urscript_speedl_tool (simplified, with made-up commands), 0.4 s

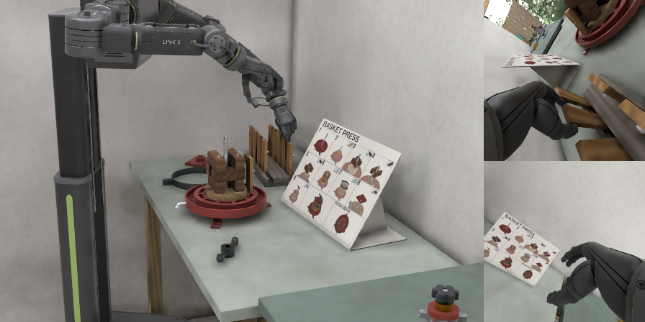R 55 397 1785, 22 96 16, 92 -26 29, 59, tips 12 4 105, 20 75 105, 6 75 106, -9 34 55, -18 33 50. L 159 708 2451, 21 98 5, -23 0 97, 21, tips 13 -16 104, 13 -62 105, 5 -36 60, -8 -34 54, -18 -33 48. Base. Camera 847, 0 31 95, 100 -1 0

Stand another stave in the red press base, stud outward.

right: speedl(in_tool([0.000, 0.000, 0.000, 0.00, 0.00, 0.00]), a=5)
right: rq_move(69)
right: set_thumb([0.000, 0.000, 0.000])
right: set_index([0.000, 0.000, 0.000])
right: set_middle([0.000, 0.000, 0.000])
right: set_ring([0.000, 0.000, 0.000])
right: set_little([0.000, 0.000, 0.000])
left: speedl(in_tool([-0.020, -0.001, -0.105, 0.02, 0.00, 0.03]), a=5)
left: rq_move(237)
left: set_thumb([0.000, -0.007, -0.003])
left: set_index([0.002, 0.007, -0.003])
left: set_middle([0.000, 0.000, -0.008])
left: set_ring([0.000, 0.000, -0.006])
left: set_little([0.002, 0.000, -0.006])
set_base([0.000, 0.000, 0.000])
